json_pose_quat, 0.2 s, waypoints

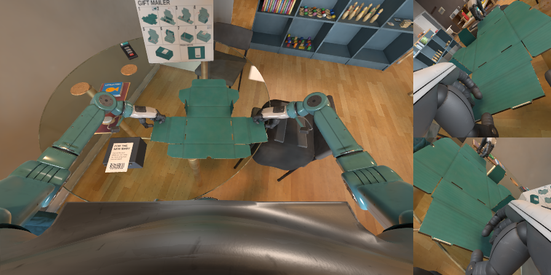R 505 -258 15, 5 12 -99, 34 93 13, 15, tips 16 25 108, 17 67 108, 6 43 74. L 507 235 15, 5 -13 -99, -33 94 -13, 16, tips 16 -24 108, 17 -67 107, 6 -43 74. Base. Head 0 62. Camera 144 0 564, 47 0 -88, 0 -100 0
{"right": {"position": [0.505, -0.258, 0.015], "rotation": [0.014, 0.176, 0.982, 0.066], "gripper": 0.015, "thumb": [0.016, 0.025, 0.108], "index": [0.017, 0.067, 0.108], "middle": [0.006, 0.043, 0.074]}, "left": {"position": [0.507, 0.235, 0.015], "rotation": [0.012, -0.168, 0.984, -0.066], "gripper": 0.016, "thumb": [0.016, -0.024, 0.108], "index": [0.017, -0.067, 0.107], "middle": [0.006, -0.043, 0.074]}, "base": [0.000, 0.000, 0.000], "head": [-0.001, 1.080]}

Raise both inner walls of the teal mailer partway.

{"right": {"position": [0.505, -0.248, 0.031], "rotation": [0.010, 0.181, 0.981, 0.070], "gripper": 0.013, "thumb": [0.018, 0.028, 0.106], "index": [0.017, 0.066, 0.108], "middle": [0.006, 0.044, 0.074]}, "left": {"position": [0.507, 0.225, 0.031], "rotation": [0.012, -0.171, 0.983, -0.070], "gripper": 0.000, "thumb": [0.018, -0.029, 0.105], "middle": [0.006, -0.044, 0.074]}, "head": [-0.002, 1.074]}
